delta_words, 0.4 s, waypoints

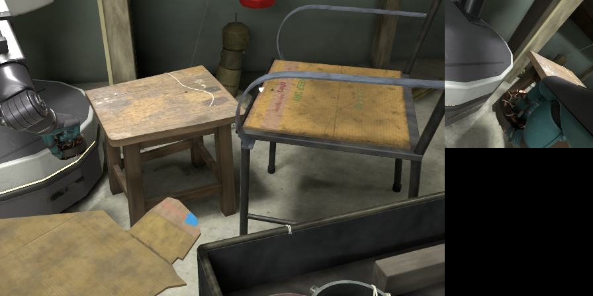R -411 620 999, -2 99 16, 19 -15 97, 16, tips 13 29 122, 23 61 122, 1 61 122, -8 29 64, -16 31 56. Camera 939, 0 53 85, 100 1 0

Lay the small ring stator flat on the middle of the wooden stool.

R right 40 up 129 away 30 tipaway 2 cw 14 tipleft 2 close 15t506538479i498482494m504481490r500500499l500500501
